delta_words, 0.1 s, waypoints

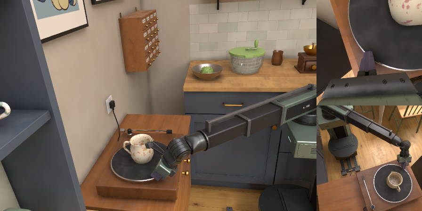R -61 706 821, -54 81 20, 35 0 94, 0. Camera 805, -3 43 90, 100 7 0

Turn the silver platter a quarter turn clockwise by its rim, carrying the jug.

R right 6 near 4 tipaway 0 open 1
